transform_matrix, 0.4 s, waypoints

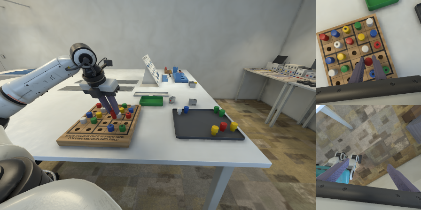R 328 -339 275, 0 0 -100, 0 -100 0, 128. L 322 538 99, 29 18 -94, 54 -84 0, 26. Base. Head 45 28. Camera 135 64 375, 63 62 -46, 70 -71 0
right matrix: 1.000 0.000 0.000 0.328 0.000 -1.000 0.000 -0.339 0.000 0.000 -1.000 0.275; gripper: 0.128
left matrix: 0.789 0.543 0.287 0.322 0.512 -0.840 0.181 0.538 0.339 0.004 -0.941 0.099; gripper: 0.026
base: 0.000 0.000 0.000
head: 0.779 0.483

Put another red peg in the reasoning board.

left matrix: 0.789 0.544 0.287 0.321 0.513 -0.839 0.182 0.538 0.339 0.004 -0.941 0.087; gripper: 0.017
